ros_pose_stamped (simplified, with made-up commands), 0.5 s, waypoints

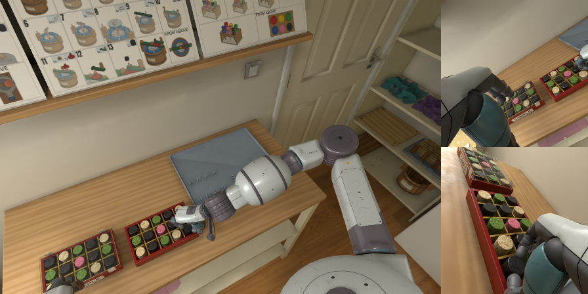R 635 119 37, 3 3 -100, 71 71 5, 17, tips 24 32 132, 26 84 136, 9 55 82. L 425 450 331, 0 -1 -100, -100 -1 0, 119, tips 21 14 152, 30 -130 154, 6 -130 154. Base. Camera 199 222 1024, 58 -32 -75, -47 -88 1
right_pose: {position: {x: 0.6352, y: 0.1191, z: 0.0366}, orientation: {x: 0.383, y: 0.924, z: 0.022, w: 0.007}}
right_gripper: {position: 0.0172}
right_thumb: {thumb_x: 0.0244, thumb_y: 0.0317, thumb_z: 0.1324}
right_index: {index_x: 0.0257, index_y: 0.0838, index_z: 0.1355}
right_middle: {middle_x: 0.0088, middle_y: 0.0548, middle_z: 0.0821}
left_pose: {position: {x: 0.4253, y: 0.4503, z: 0.3311}, orientation: {x: 0.710, y: -0.704, z: 0.006, w: 0.004}}
left_gripper: {position: 0.1190}
left_thumb: {thumb_x: 0.0215, thumb_y: 0.0137, thumb_z: 0.1519}
left_index: {index_x: 0.0299, index_y: -0.1296, index_z: 0.1536}
left_middle: {middle_x: 0.0058, middle_y: -0.1301, middle_z: 0.1545}
base: {forward: 0.0000, left: 0.0000, turn_left: 0.000}

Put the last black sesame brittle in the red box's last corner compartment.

right_pose: {position: {x: 0.6417, y: 0.1162, z: 0.0797}, orientation: {x: 0.383, y: 0.924, z: 0.023, w: 0.008}}
right_gripper: {position: 0.0285}
right_thumb: {thumb_x: 0.0243, thumb_y: 0.0240, thumb_z: 0.1336}
right_index: {index_x: 0.0247, index_y: 0.0918, index_z: 0.1355}
right_middle: {middle_x: 0.0088, middle_y: 0.0543, middle_z: 0.0921}
left_pose: {position: {x: 0.4257, y: 0.4503, z: 0.3309}, orientation: {x: 0.707, y: -0.707, z: 0.000, w: 0.000}}
base: {forward: -0.0001, left: 0.0004, turn_left: 0.000}
